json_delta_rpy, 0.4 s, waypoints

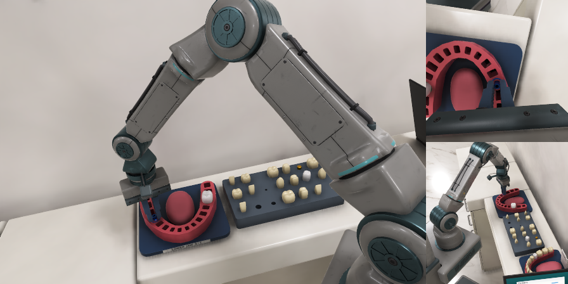R 602 18 64, 1 0 -100, 51 86 0, 11. Base. Camera 78 379 627, 54 -66 -52, -81 -58 -11

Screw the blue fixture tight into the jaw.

{"arm": {"position": {"x": 0.2, "y": 0.2, "z": -0.2}, "rotation": {"roll": 0.0, "pitch": 0.0, "yaw": -33.3}, "grip": 0.00}}
